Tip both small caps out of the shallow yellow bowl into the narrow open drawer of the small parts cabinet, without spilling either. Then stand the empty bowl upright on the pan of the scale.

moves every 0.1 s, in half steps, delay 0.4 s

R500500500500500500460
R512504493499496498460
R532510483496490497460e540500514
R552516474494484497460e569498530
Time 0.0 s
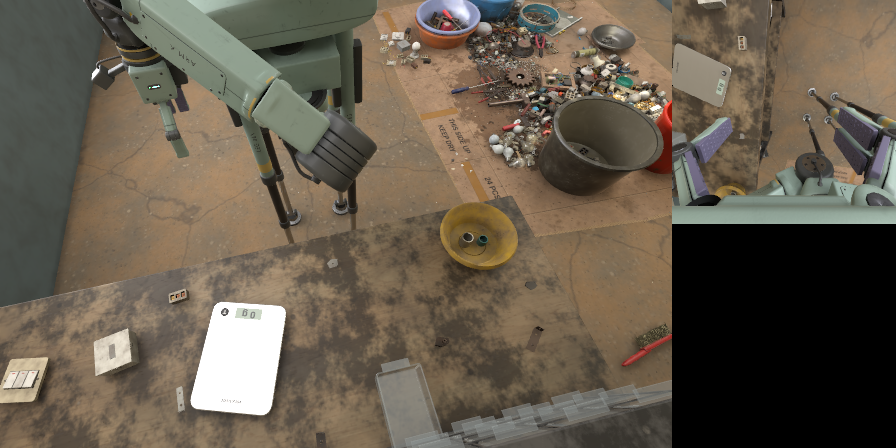C561 R422618366494599489467509594120e496601337

R567522465490478494460e587498541
R577526457489474492460e593502552
R584528454488472491460e596506561
R590530452486470492460e595510569
R588528453486470492468e588510572
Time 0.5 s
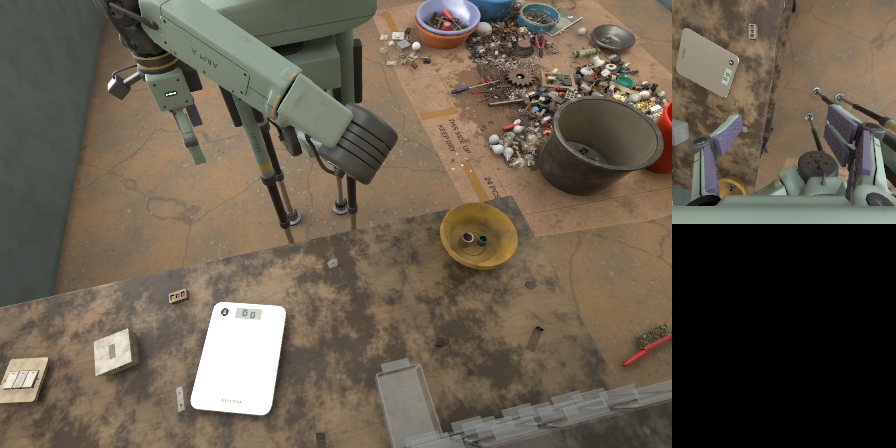C561 R432621361498599484457514589092e508602342

R590528452486468492500e581512576
R589528455488470491500e568516574
R592530456488468491500e563520573
R589530458486470492500e554520568
R590532460486468492500e548518574
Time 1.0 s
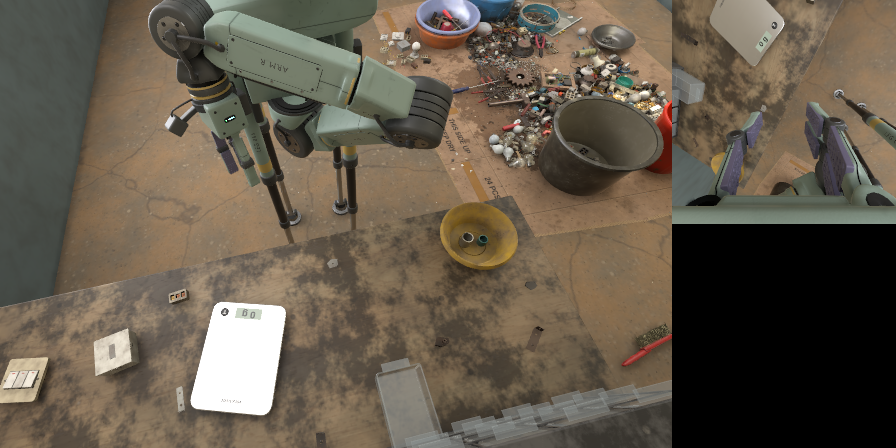C561 R456629349511596474436527572046e532605361

R593532462485468490500e540508590
R592530468485468490500e530502595
R591530470485468490500e527510581
R592532472486468492500
R589532476486468492500
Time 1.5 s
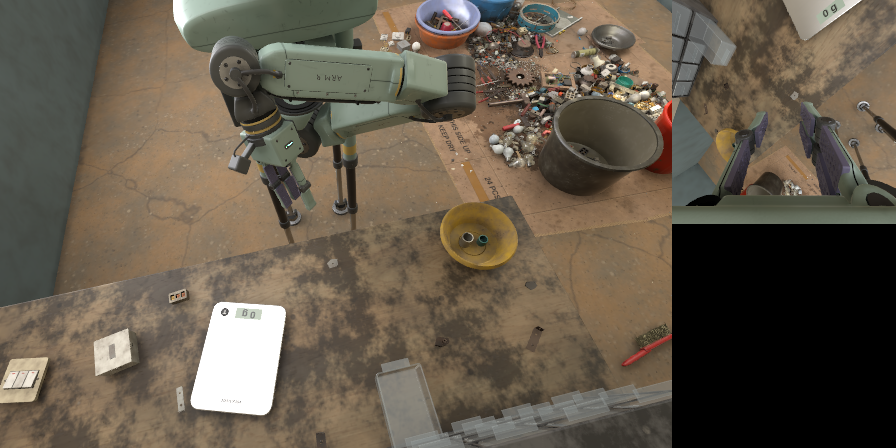C561 R484638337529590468420541544042e546610382

R588532481485466490500
R588532486485468490500
R585532489485468490500
R585532492484468493500
R583530493484468491500
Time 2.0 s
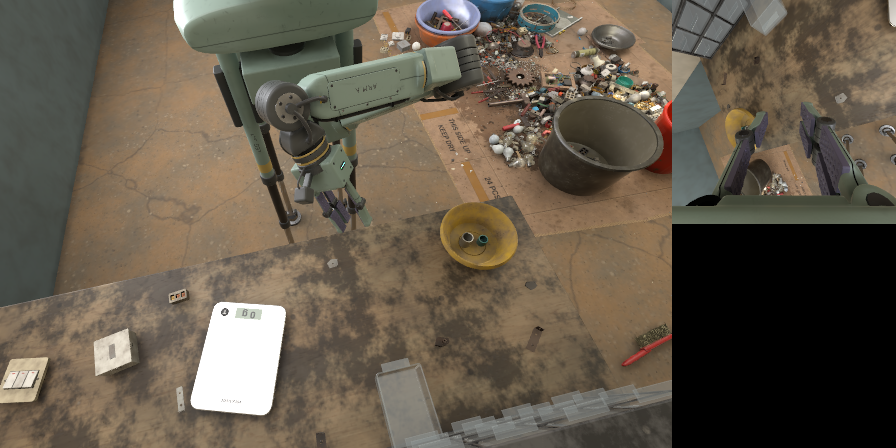C561 R506646332545584469415551515042e552615399

R584530495485468490500e500500541
R584532495485468490500e498498538
R585532496486468492500
R578530496486470492500
R571526495487472493500
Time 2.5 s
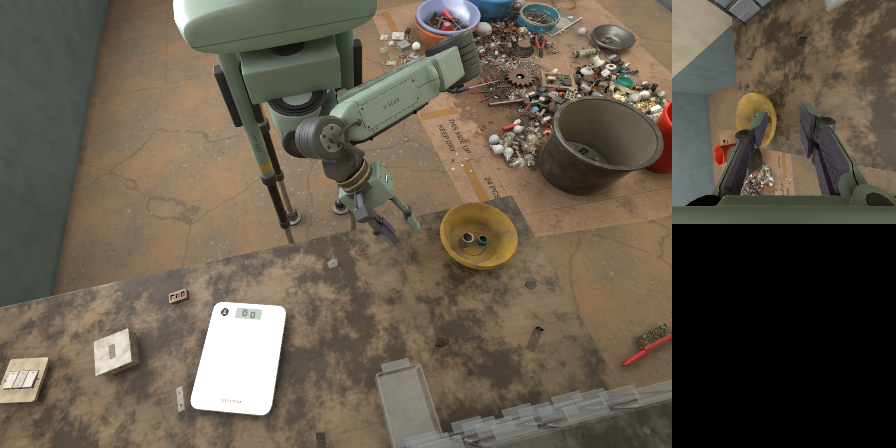C561 R529655331560576475420558484042e554619411

R555520497490478494500
R542516497493484495500
R528510496495490496500
hold
R502500499
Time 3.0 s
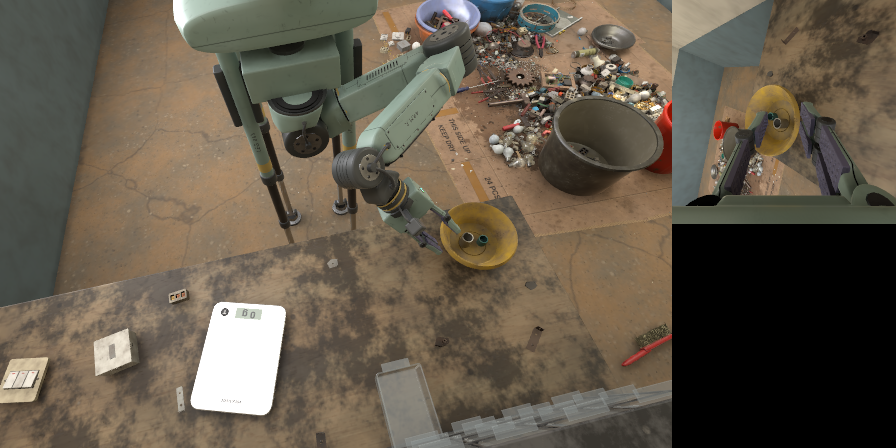C561 R550662331571569485433560456042e555621417

hold
hold
R499516498
R502538499
R508554498
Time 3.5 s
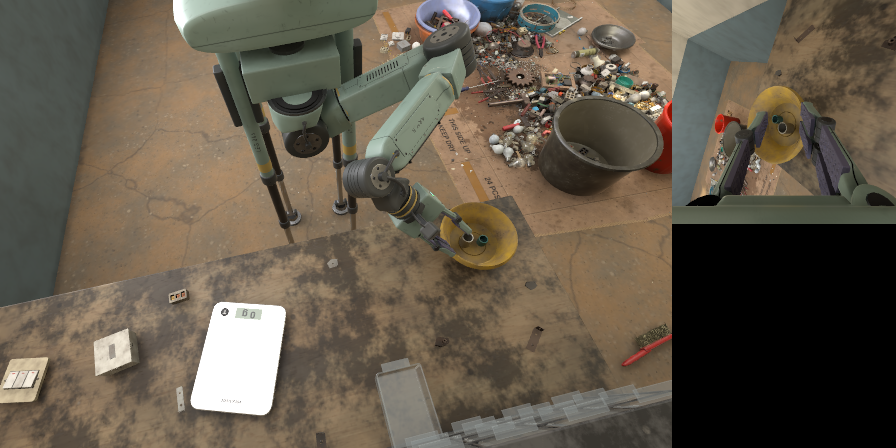C561 R553663331573567486435560453042e555621417

R511564496
R516564496
R520554496
R520540496498500501500
R519532497
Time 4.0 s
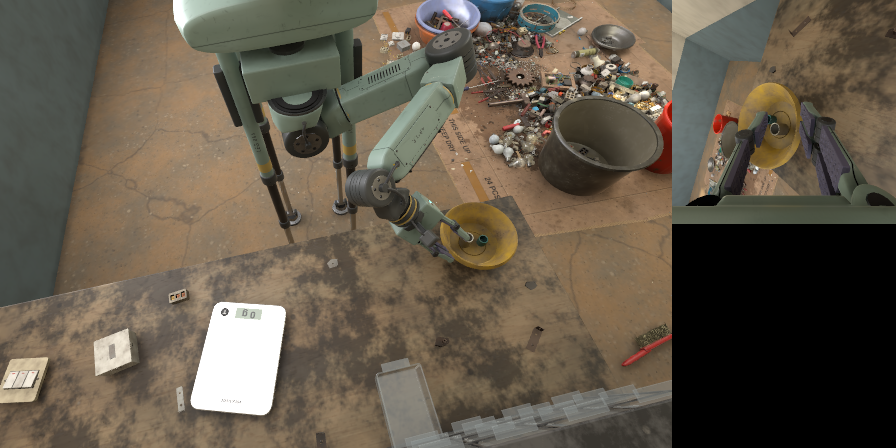C561 R555676330573567486435560453042e556625416

R512522498
hold
hold
hold
hold
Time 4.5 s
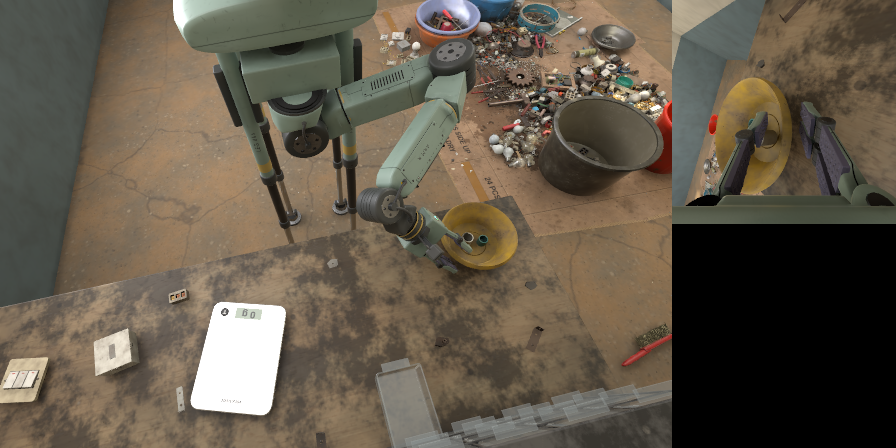C561 R559685329572567486435560453042e558630416

R502500499500500500460
R502500499500500500460
R500500500500500500460
hold
hold
hold
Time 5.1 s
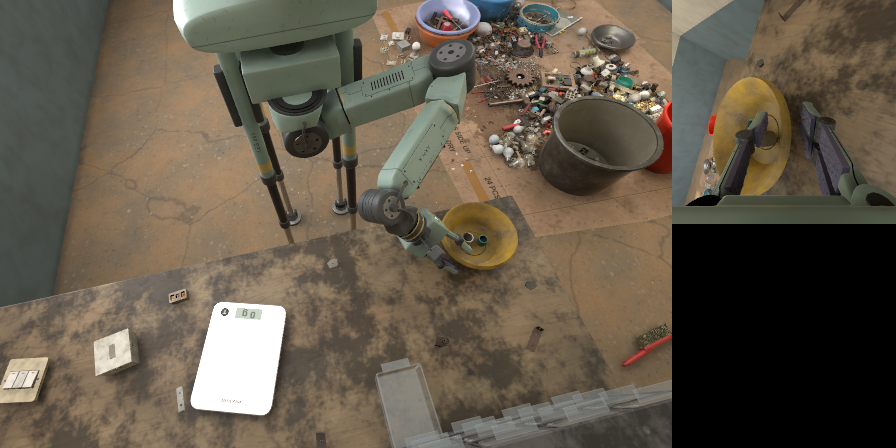C561 R559685329572567486435560453034e558630416

hold
hold
hold
hold
R500496500
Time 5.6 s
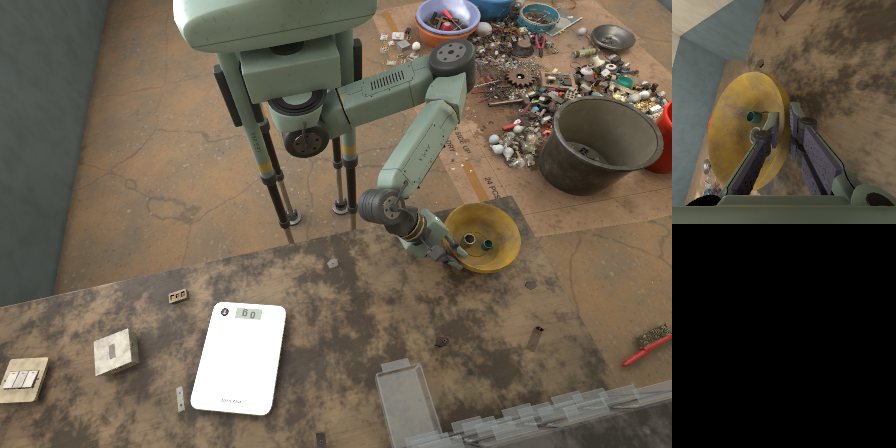C561 R559685329572568486435560453011e558630416

R500484500
R500470500
R500456500
R500448500
R500452500
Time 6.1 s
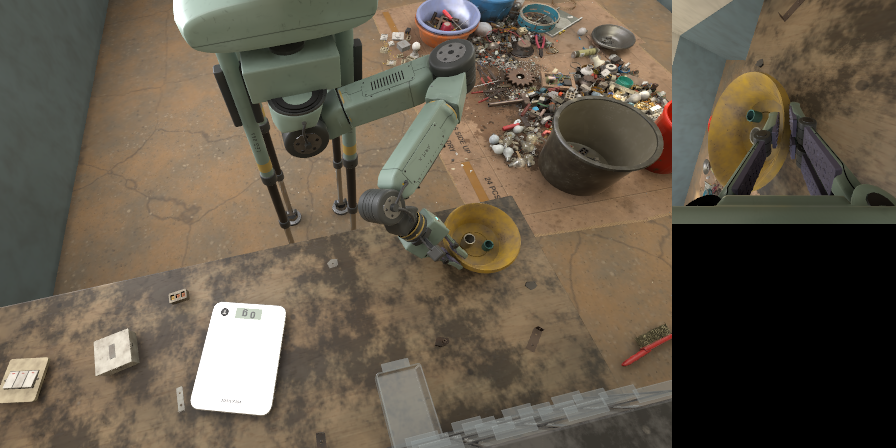C561 R559683329572568486435560453011e558630417

R500462500
R500480500
hold
hold
R499498498
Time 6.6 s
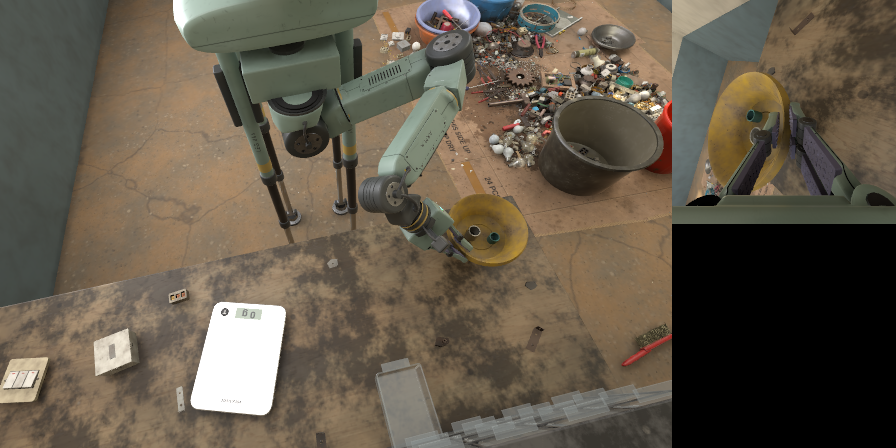C561 R559672329572568486435559453011e556625418

R484492488499506503500
R466486475498514508500
R447478463496522514500
R438474454495526516500
R431470449495528519500
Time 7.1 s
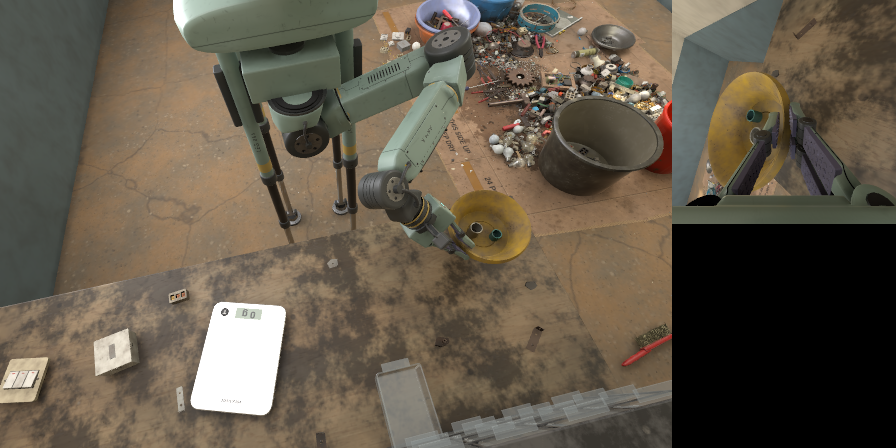C561 R558670328572568484434559454011e556624418

R427468447495530519500
R424470446493532520500
R423470444493532520500
R423470444493532520500e508524452
R422472442494532522500e506524449
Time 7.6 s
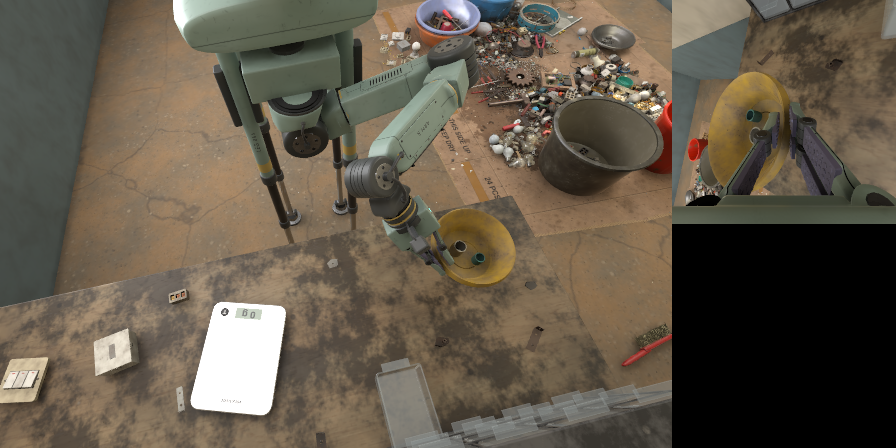C561 R539662314552577464415544472011e557626412

R422474445494532522500e504522450
R422474445493532520500
R422476445493532520500
R423478444493532520500
R422480445493532520500
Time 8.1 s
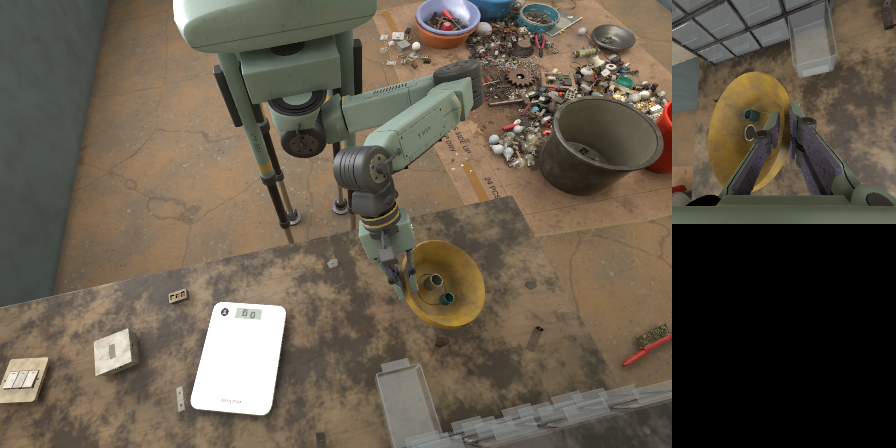C561 R519655299523582448403525497011e559631399

R423480447493532520500
R423480447494532522500
R425482448494530522500
R440482453496526525500
R456480458498522529500
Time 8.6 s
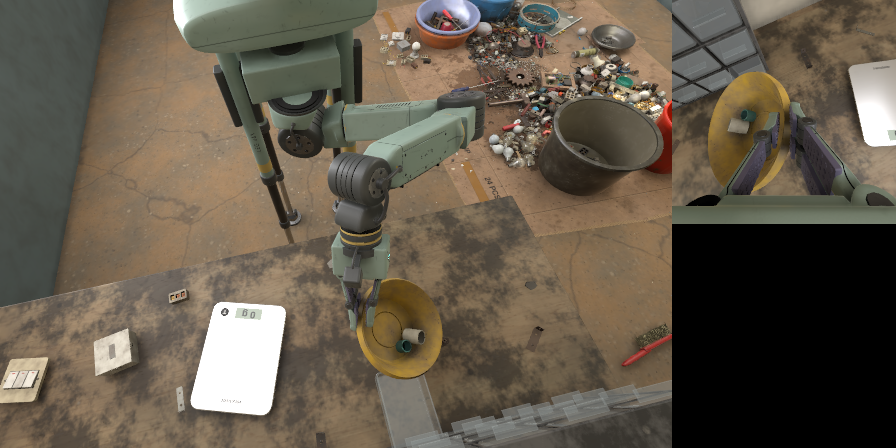C561 R500649285494580441403509522011e558637383

R491480471502512533500
R518482483509504536500
R533486489511500537500
R534490488512500534500
R534490488510500531500
